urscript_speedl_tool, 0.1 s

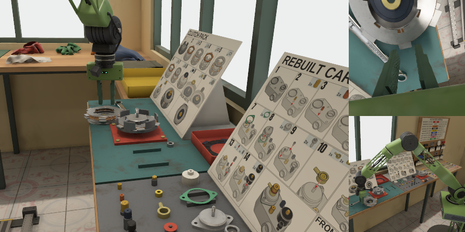R -214 323 1017, 0 100 0, -100 0 -10, 28. Base. Camera 1154, 1 33 94, 100 -4 0

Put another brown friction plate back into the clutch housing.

speedl(in_tool([0.001, 0.000, 0.022, 0.00, 0.00, 0.00]), a=5)
rq_move(187)
set_base([0.000, 0.000, 0.00])
